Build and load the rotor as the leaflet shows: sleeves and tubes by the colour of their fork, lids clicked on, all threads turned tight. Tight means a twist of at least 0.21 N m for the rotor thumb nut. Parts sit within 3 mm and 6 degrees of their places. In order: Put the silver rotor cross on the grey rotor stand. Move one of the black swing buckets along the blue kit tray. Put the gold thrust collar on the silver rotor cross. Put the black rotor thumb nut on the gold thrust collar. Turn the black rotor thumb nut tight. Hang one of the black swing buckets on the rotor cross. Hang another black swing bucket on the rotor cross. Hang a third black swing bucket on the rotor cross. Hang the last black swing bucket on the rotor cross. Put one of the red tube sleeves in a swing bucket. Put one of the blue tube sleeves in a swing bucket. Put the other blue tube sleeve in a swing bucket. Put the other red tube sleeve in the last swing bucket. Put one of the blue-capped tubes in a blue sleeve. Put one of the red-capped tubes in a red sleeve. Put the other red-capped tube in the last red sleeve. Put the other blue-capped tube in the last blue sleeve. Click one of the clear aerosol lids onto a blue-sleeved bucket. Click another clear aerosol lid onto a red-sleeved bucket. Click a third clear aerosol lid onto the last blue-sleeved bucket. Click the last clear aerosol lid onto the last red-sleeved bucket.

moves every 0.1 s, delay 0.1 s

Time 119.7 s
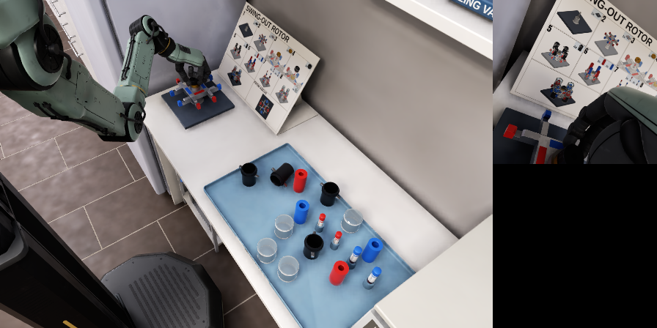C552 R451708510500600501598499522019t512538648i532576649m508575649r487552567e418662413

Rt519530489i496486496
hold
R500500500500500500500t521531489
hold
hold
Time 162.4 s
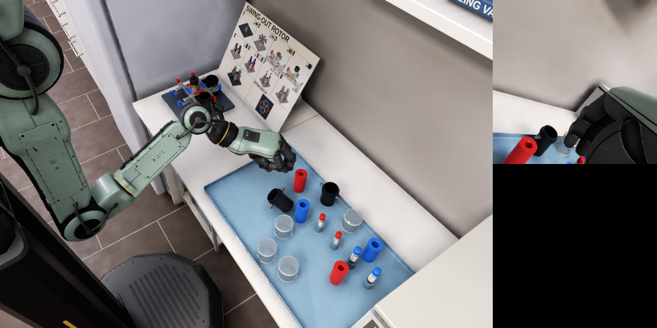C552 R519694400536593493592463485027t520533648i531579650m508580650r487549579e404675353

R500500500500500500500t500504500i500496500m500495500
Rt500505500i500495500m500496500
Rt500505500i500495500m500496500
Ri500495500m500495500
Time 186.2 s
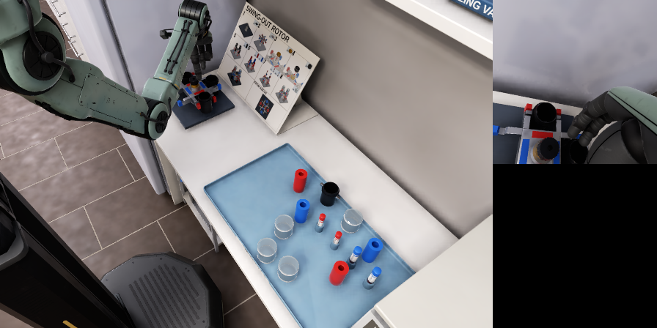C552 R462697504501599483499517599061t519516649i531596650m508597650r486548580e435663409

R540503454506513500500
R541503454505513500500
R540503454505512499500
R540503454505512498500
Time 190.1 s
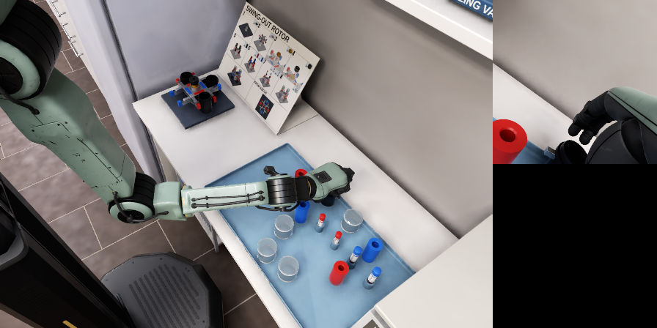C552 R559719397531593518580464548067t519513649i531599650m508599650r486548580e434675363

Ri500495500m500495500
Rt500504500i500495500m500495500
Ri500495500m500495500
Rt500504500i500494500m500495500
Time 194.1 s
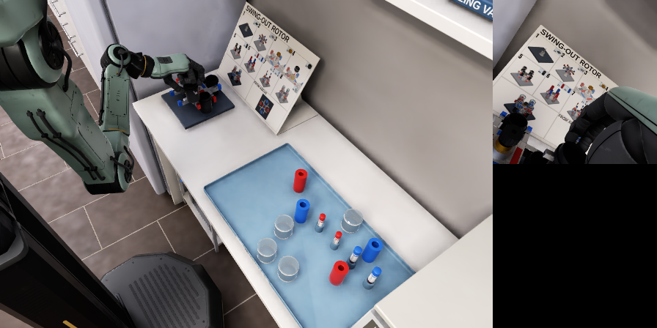C552 R447695492534593514585463537040t519525649i531584650m508585650r486551567e412673387

R474512523
R485514513
R494509504
hold
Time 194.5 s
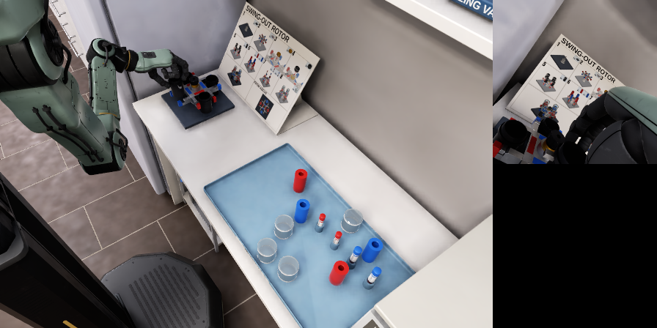C552 R436700500534593513586463536040t519525649i531584650m508585650r486551567e409671394

hold
hold
R502501502501500502500
R503502502503501504500
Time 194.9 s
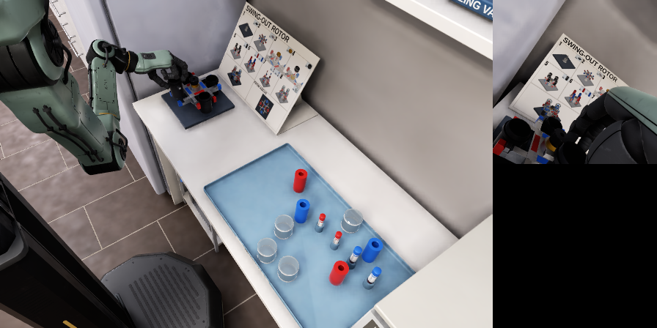C552 R436700501533593514586464536040t519525649i531584650m508585650r486551567e409671394

R503507501
R501513500
R500518500
R499521500
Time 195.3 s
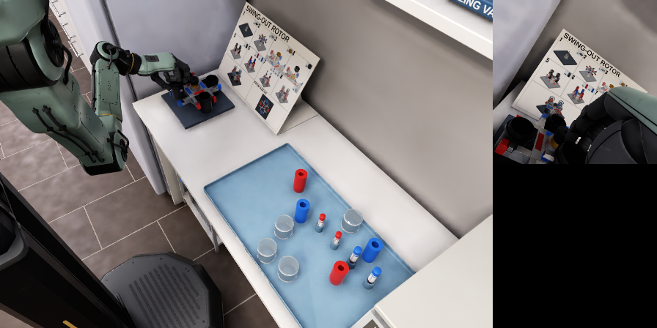C552 R437705501530594516587466535040t519525649i531584650m508585650r486551567e410671393

R500521499
R500519499
R500515500
R500511500
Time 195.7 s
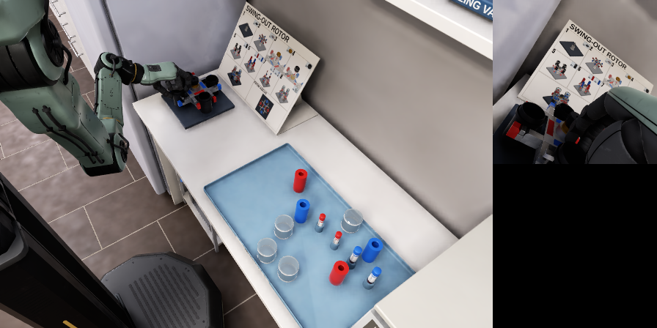C552 R437714501531594516587466535040t519525649i531584650m508585650r486551567e410671393

R500507500
R501505500
hold
hold
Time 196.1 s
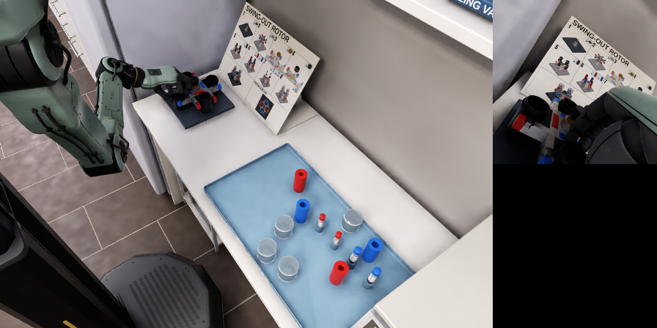C552 R437716501530594516587466535040t519524649i531583650m508585650r486551567e410671393

Rt501507499i500497499m500497499
R501500501t500499500i500499500m500499500
Ri500501500m500501500
R500499500
Rt500501500i500502500m500502500
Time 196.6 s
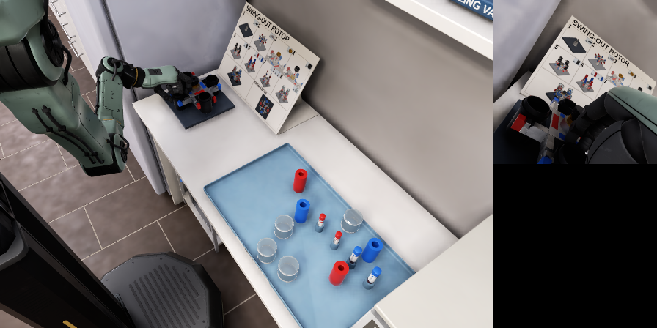C552 R437716501530594516587466535043t518522649i531583650m508585650r486551567e410671393

R499500500t500499500i500502500
Rt500496500i500505500m500505500r500500501
R499497499t501492500i500510500m500508500r500498506
R499489499t501492500i500511500m500509500r500497508
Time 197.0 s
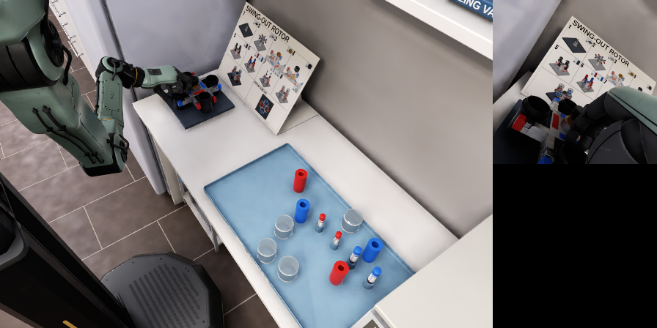C552 R436715501530594516587466535053t519518649i531590650m508591650r486551569e410671393

R500480499t501496500r500498508
R504470496500500501500m500503500r500499506
R511465490499500501500t500501500r500500504
R525475478498500502500
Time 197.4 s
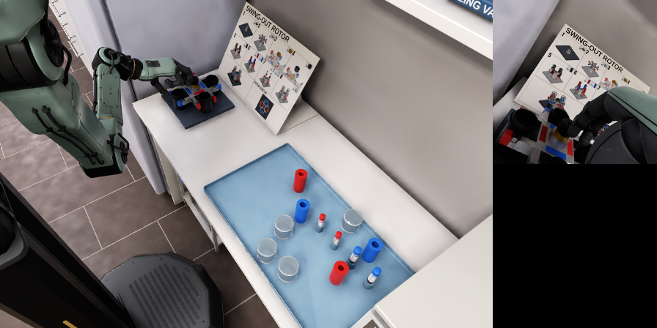C552 R438703499529594516588467535064t519514649i531597650m508597650r486548578e411672391

R538489467498500503500r500500501
R544497461498500503500
R545500461499500503500
R544502461498500503500
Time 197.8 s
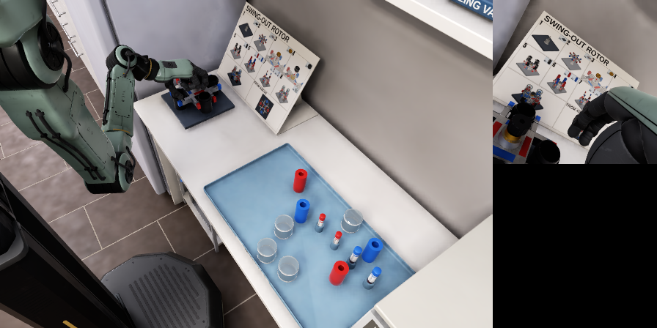C552 R457700483524596513589473536063t519515649i531597650m508597650r486548579e416675377

R543502461498500503500
R543501461498501503500
R543501461498501503500
R543501462498500503500
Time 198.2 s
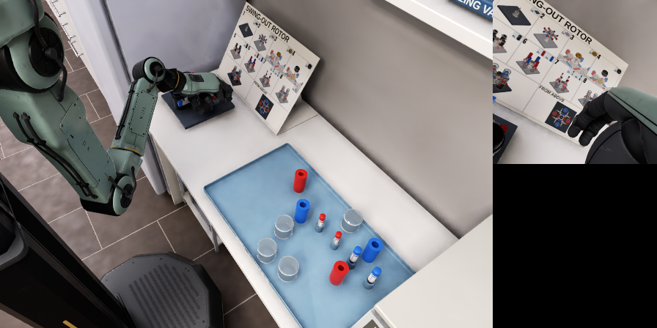C552 R476701466518598510591479537063t519515649i531597650m508597650r486548579e417676365

R542502463498500502500
R541502463498500502500
R541501463498500502500
R541501463498500503500
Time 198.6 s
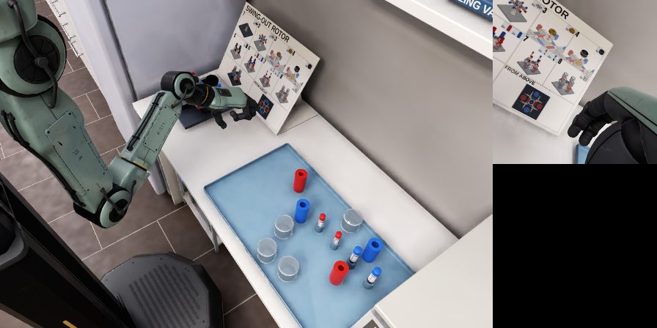C552 R495701449513599508591485538063t519515649i531597650m508597650r486548579e415676361

R541501463498501503500
R542501463498501502500
R543502462497500502500
R544502462497500503500
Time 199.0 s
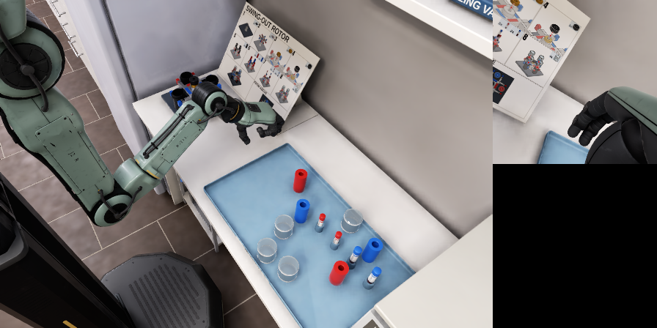C552 R513702432508600505592491539063t519515649i531597650m508597650r486548579e418676364

R544502461498500503500
R541501463498500503500
R539500465498500502500
R532500471498500502500
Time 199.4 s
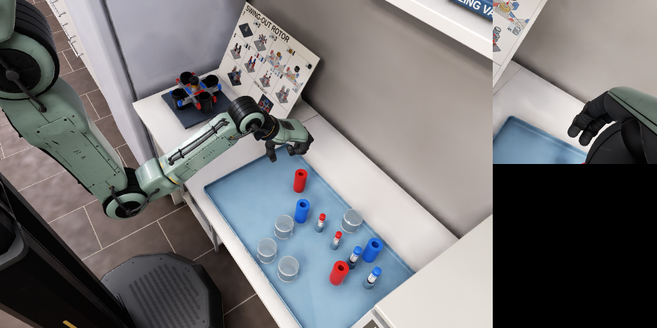C552 R532703415503600502592496540063t519515649i531597650m508597650r486548579e429675367

R524501479
R514500488498501500500
hold
R500500500
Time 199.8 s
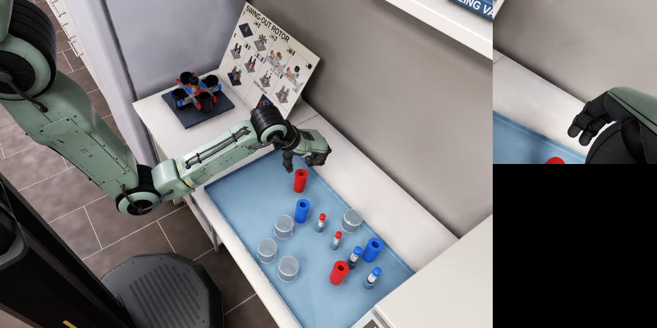C552 R539703409501600501592499539063t519515649i531597650m508597650r486548579e435674368

hold
hold
hold
R500513500t500503500i500497500m500498500
R500526500501499500500t500505500i500495500m500495500
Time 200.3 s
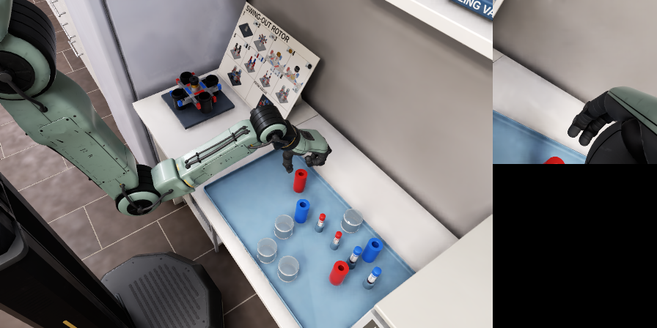C552 R539703409501600500592499539063t519515649i531597650m508597650r486548579e435674368

R499529499t500505500i500495500
R499524499t500504500i500495500m500495500
R500514500t500501500i500499500m500499500
Rt500505499i500497499m500498499r500500499
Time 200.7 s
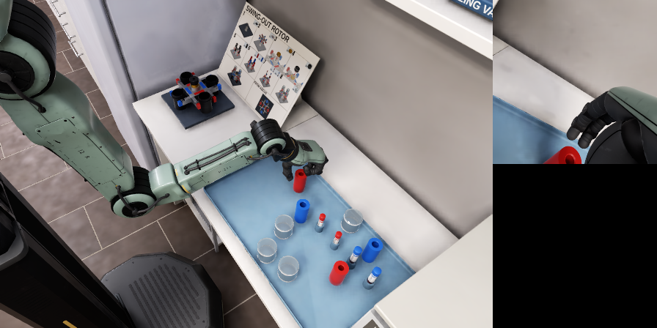C552 R539715409501600501592499540052t520520649i531592650m508592650r486548579e432675367

Rt500502500i500499500m500499500r500500501
Rt500502500i500497500m500498500r500500501
Rt500499500i500499500m500500501
Rt500503500i500496500m500497500
Rt500504500i500495500m500495500
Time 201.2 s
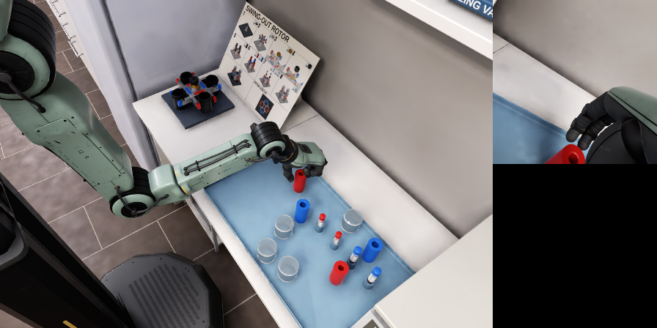C552 R539716409501600501592498540047t520523648i531588650m508590650r486548580e432675367

Ri500495500m500495500
Rt500504500i500495500m500495500
Ri500495500m500495500
Rt500504500i500495500m500495500
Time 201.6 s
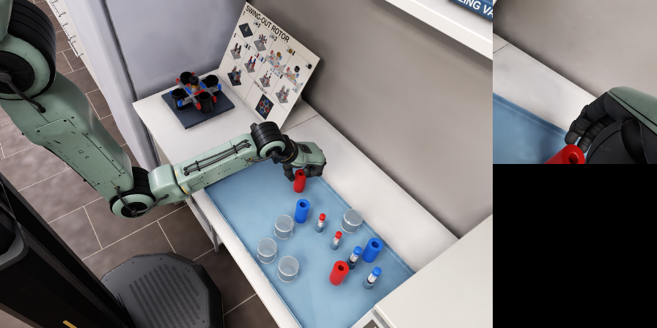C552 R539716409501600501592498540035t520528648i531582650m508583650r486548580e432675367

Rt500504500i500495500m500495500
Rt500499500i500499500m500495500
Rt500502499i499498499m500499499
Rt500508499i499497499m500498499r500500498
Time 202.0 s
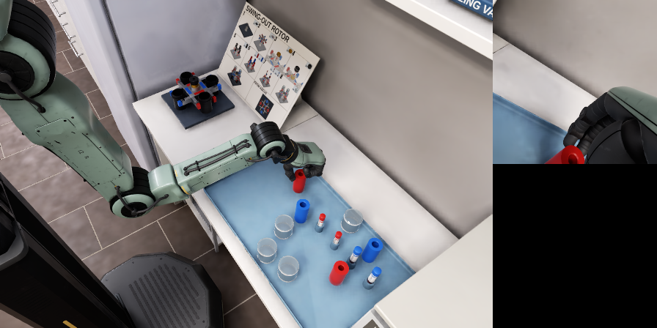C552 R539715409501600501592498540031t520528649i531578650m508579650r486548580e432675367

Rt501513498i499495499m500497499r500500496
R499498501m500496499
R494488507500498500500t501511497i499493498m500494498r500500496
R486477515500496500500i499492498r500500497
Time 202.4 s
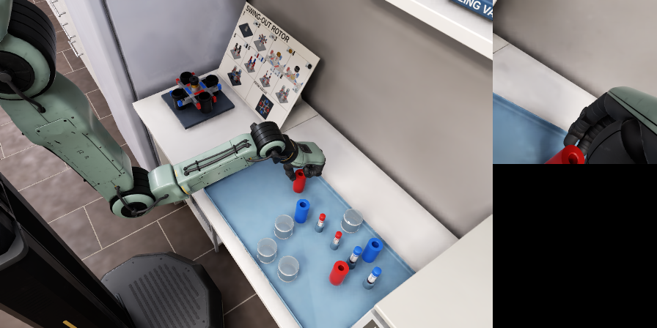C552 R538715410501600501592498540029t520531649i531578650m508579650r486548576e431675367

R475476528500492500500t500512497r500500497
R465481540500489500500m499494498r500501497
R460485545500488500500r500501497
R460487546500487501500r500501497
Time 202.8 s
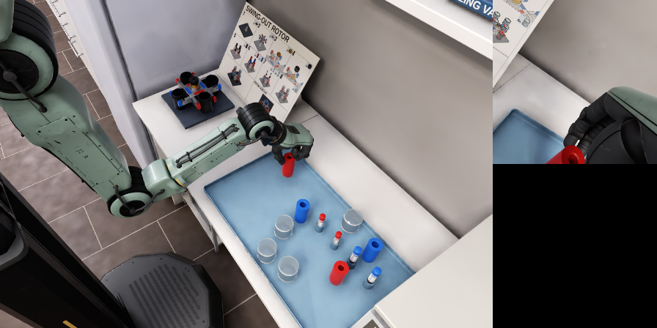C552 R528706421502600501587498550028t519530648i531578650m508579650r486549572e429675367

R460488546500486501500
R460489546501486501500r500501498
R459489546501487501500
R459488546500487501500r500501498
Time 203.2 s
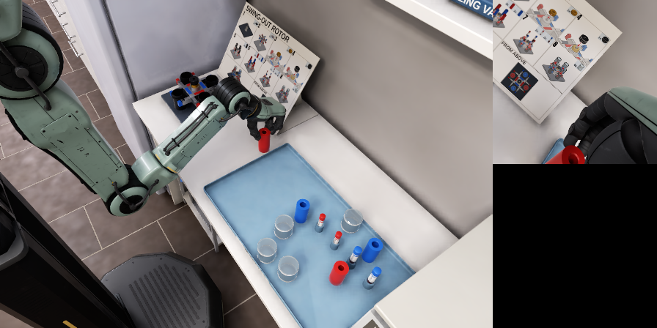C552 R508700444502600501573498568028t519530648i531577650m507578650r486550569e425676370

R460488547501487501500
R460488547501487501500
R460488547501486500500
R459488546501486501500
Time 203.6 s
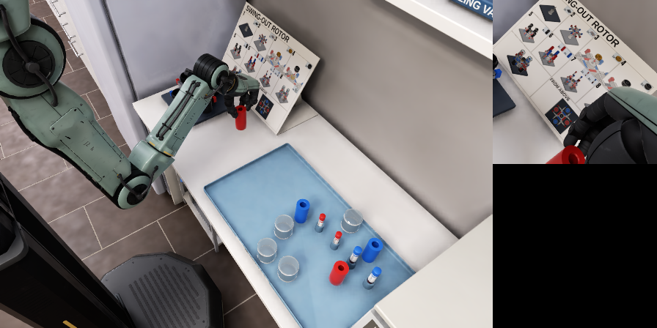C552 R489695464502600501558498581028t519530648i531577650m507578650r486551567e427675376

R459489546501487501500
R460489547501487501500
R461492545500487501500
R465495541500489501500
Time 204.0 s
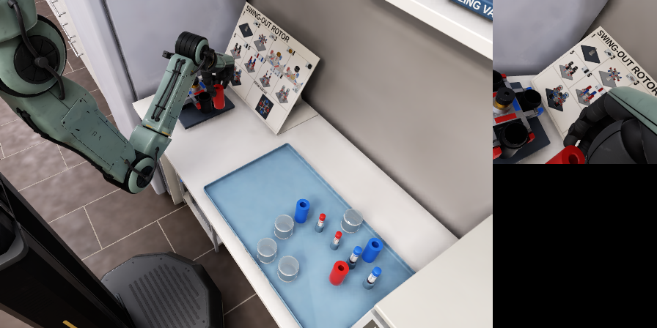C552 R471690484501600501541498591028t519530648i531577650m507578650r486551567e428672388

R475503529501492501500
R485510518501495500500
R493508508501497500500
R498502502
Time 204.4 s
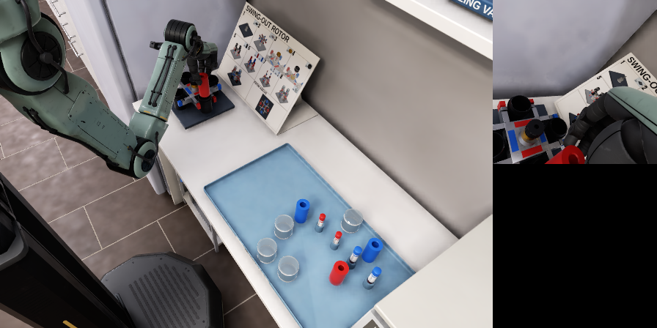C552 R461692495501600501531499595028t519530648i531577650m507578650r486551567e427671392

hold
hold
R501501501502500500500
R501503502503500500500
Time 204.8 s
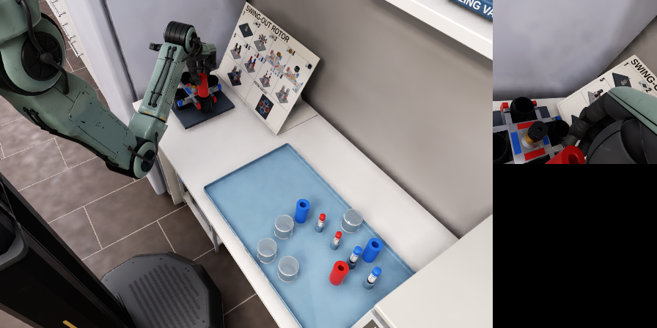C552 R461692496501600502530498595028t519530648i531577650m507578650r486551567e427671391

R501509501
R500516500501500500500
R499521499
R499523499
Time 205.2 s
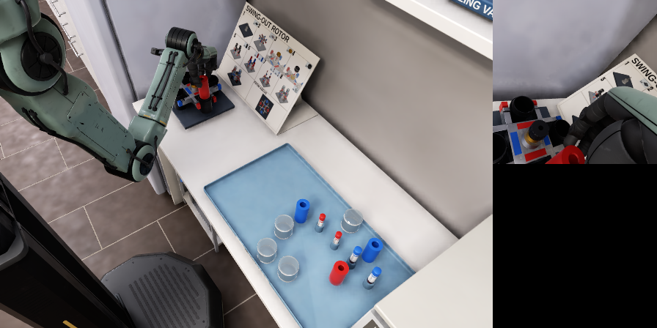C552 R461698496500600504530496595028t519530648i531577650m507578650r486551567e426672388

R500523500
R500521500
R500517500
R499513499
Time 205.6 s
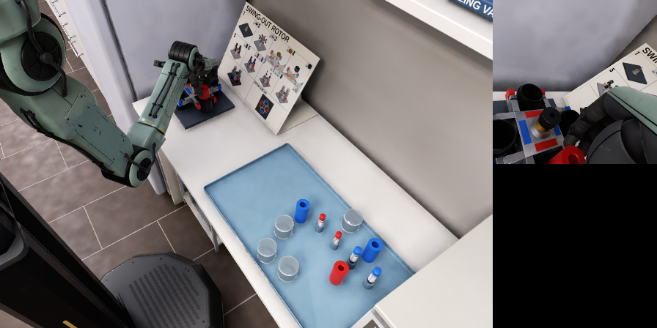C552 R461708496500600504530496595028t519530648i531577650m507578650r486551567e425673386

R499507499
hold
hold
Rt501510499i499495499m500495499r500501500
Rt500503500i500498500m500498500r500501500
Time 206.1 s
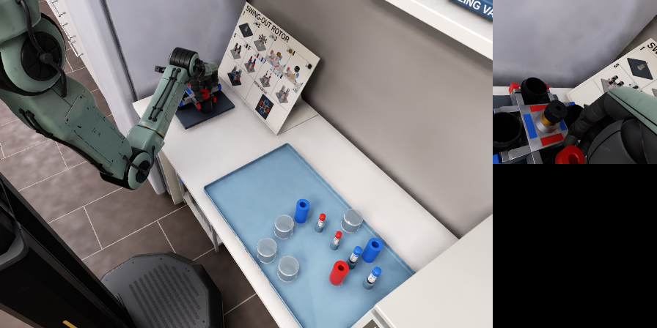C552 R461710496501600505530495595028t519530648i531577650m507578650r486551567e425673385

Rt500500499i500501500m500501500r500499500
Rt500500499r500499500
Rt500500499i500501500m500501500
Rt500499500i500501500m500501500
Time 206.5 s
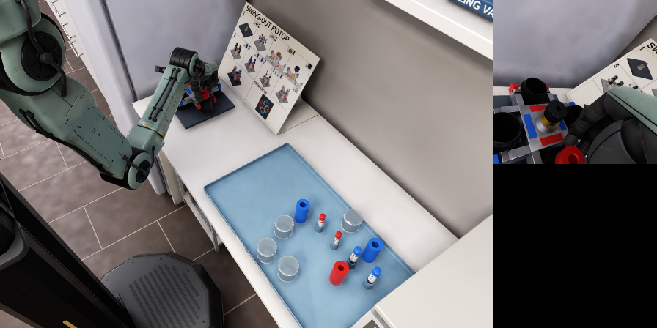C552 R461710496501600505530495595032t519529648i531579650m508580650r486551567e425673385

Rt500497501i500503500m500503500
Rt500493501i500508500m500509500r500499504
Rt500495501i500508500r500499506
Rt500498500r500498508
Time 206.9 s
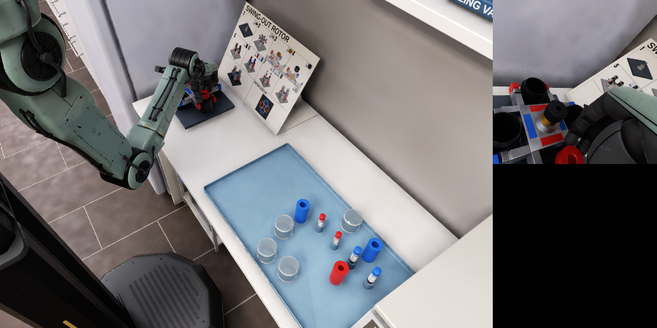C552 R461710496501600505530495595039t519525649i531583650m508584650r486550568e425673385

Rt500501500m501501500r500499507
Rr500499505
Rr500500503
Rr500500502
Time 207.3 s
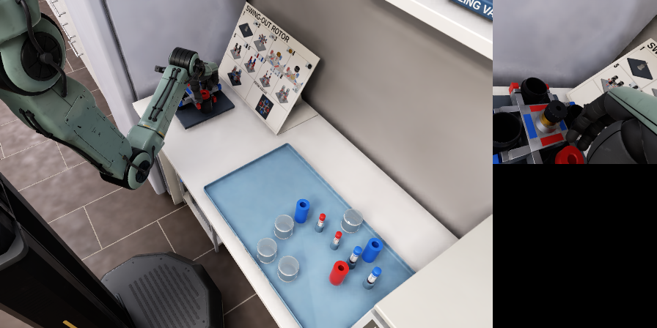C552 R461710496501600505530495595045t519524649i531588650m508589650r487548578e425673385

hold
R500499500
R500497500
R500489500
R502481498500501500500
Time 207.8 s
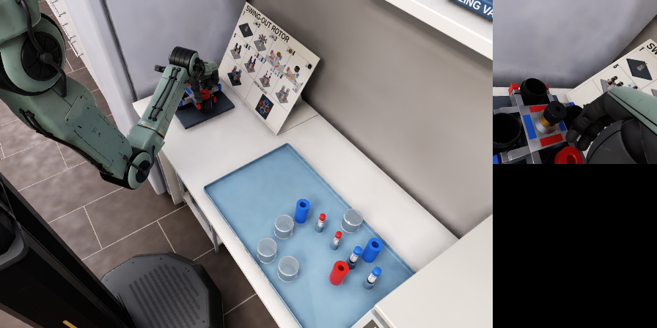C552 R461709496501600504530496595045t519524649i531588650m509589650r486548580e425673385

R511480487500504500500
R522483474500507500500
R531490462499510500500
R536495456499512500500
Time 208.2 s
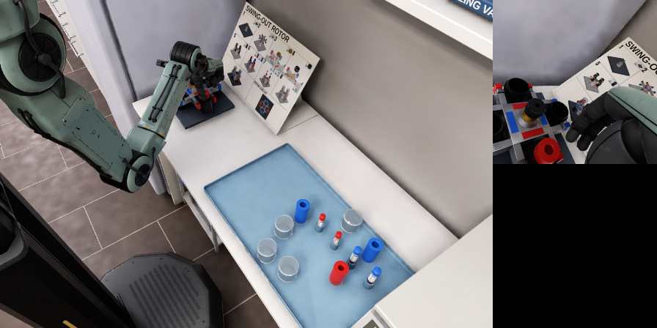C552 R470701485501600505539495592045t519524649i531588650m509589650r486548580e425674381

R538499453499513500500
R539501453499513500500
R539502454499513500500
R538502454499513499500
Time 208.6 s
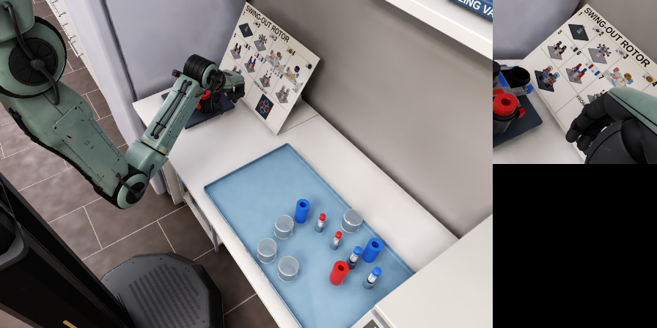C552 R485701467501600504555496584045t519524649i531588650m509589650r486548580e424675374

R538501453499513499500
R538501453499513500500
R539501453499513500500
R539502454498513499500
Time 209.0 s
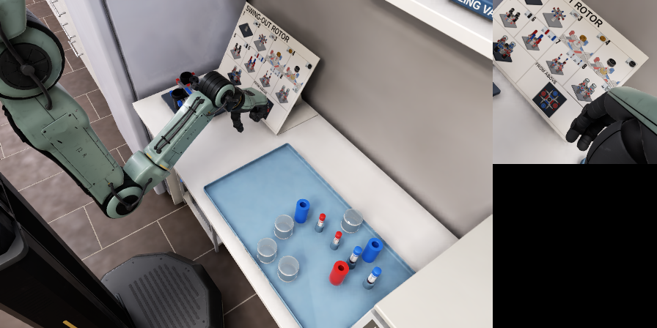C552 R504701444502600504572496569045t519524649i531588650m509589650r486548580e422676367

R539502454498513499500
R538501453499513500500
R538501453499513500500
R539502454499513499500
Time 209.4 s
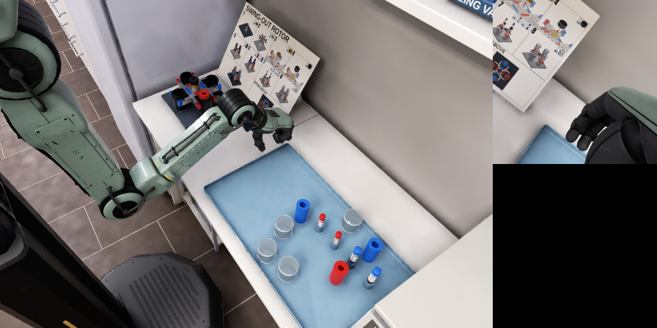C552 R519701426502600503583497556045t519524649i531588650m509589650r486548580e424676366

R539501454499513499500
R539501453499513500500
R539501453499513500500
R540501453499513500500
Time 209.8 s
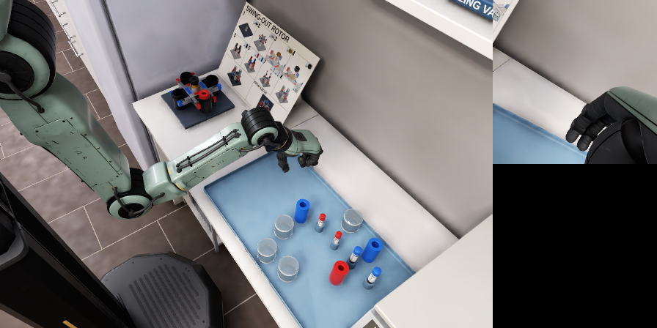C552 R538702403502600502593497537045t519524649i531588650m509589650r486548580e433675366

R539501453499513500500
R539501454498513499500
R539501454498513499500
R539501453499513499500
